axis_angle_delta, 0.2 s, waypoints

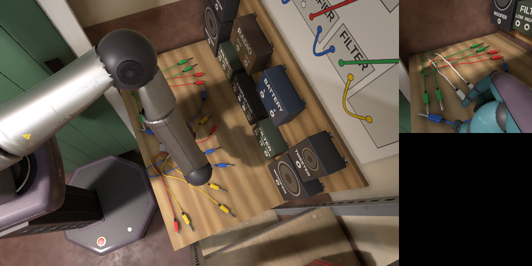R 430 37 78, -49 42 -77, 66 75 0, 11, tips 15 28 125, 15 66 125, 6 43 74, -10 40 66, -21 39 59. Base. Camera 404 -233 892, 15 27 -95, 92 -38 4

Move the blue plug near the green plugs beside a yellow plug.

position: -0.6 0.6 -0.1; rotation: 0.00 0.01 1.00 8.5; thumb: 0.0 0.0 0.0; index: 0.0 0.0 0.0; middle: 0.0 0.0 0.0; ring: 0.0 0.0 0.0; little: 0.0 0.0 0.0
base: 0.0 0.0 0.0
